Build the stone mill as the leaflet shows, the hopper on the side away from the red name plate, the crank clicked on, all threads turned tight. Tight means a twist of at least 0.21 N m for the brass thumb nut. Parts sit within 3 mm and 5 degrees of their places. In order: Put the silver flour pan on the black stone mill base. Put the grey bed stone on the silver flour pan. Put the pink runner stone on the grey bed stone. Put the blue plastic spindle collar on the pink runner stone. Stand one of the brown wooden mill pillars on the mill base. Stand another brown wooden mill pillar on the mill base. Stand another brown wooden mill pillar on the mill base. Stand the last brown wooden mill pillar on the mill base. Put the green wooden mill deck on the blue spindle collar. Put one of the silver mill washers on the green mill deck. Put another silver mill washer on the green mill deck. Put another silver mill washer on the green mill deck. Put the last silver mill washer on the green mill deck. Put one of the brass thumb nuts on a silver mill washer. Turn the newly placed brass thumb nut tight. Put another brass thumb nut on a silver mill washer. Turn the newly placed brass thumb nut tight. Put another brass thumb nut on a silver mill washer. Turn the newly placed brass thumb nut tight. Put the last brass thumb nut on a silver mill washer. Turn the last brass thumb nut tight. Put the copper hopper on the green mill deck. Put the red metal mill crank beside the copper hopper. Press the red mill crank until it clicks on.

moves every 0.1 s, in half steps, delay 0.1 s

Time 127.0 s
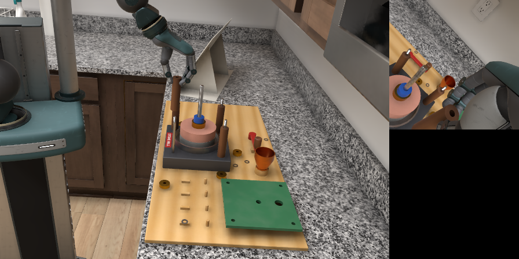C529 R494591477500600500600500508014t515531624i524562625m507560625e383510464

hold
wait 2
R500500502
hold
R500500502
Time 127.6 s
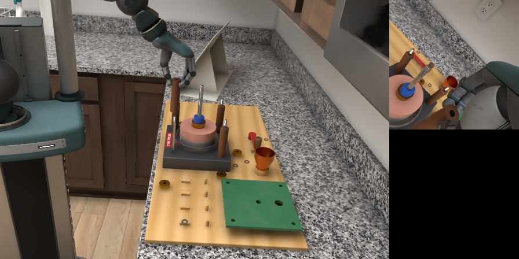C529 R494592477500600500600500509014t515531624i524562625m507560625e383510464

R500500502
hold
hold
R500506498500498498500
R500510498497498496500
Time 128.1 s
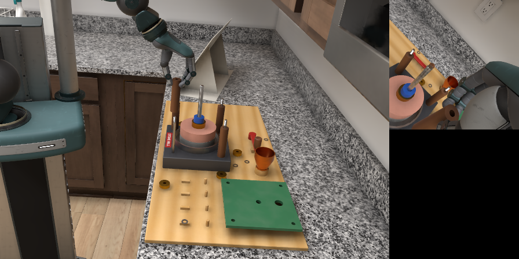C529 R494593478500600500600500509014t515531624i524562625m507560625e383510464

R499512496497498496500
R497510496497498496500
R500506498
hold
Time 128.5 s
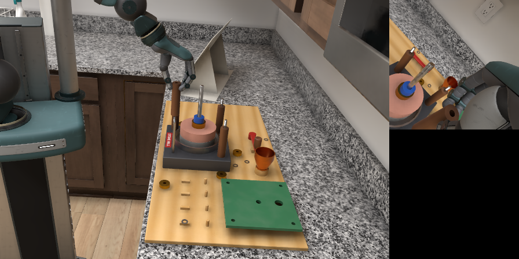C529 R494595477503600498599497511014t515531624i524562625m507560625e383510464

R500500500
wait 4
R498500498
hold
hold
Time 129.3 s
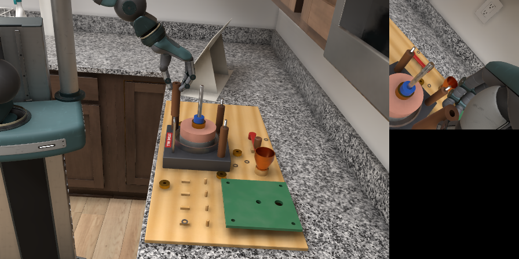C529 R494595477503600498599497511014t515531624i524562625m507560625e383510464

hold
R500504502500498500500
R500508502
R500512502
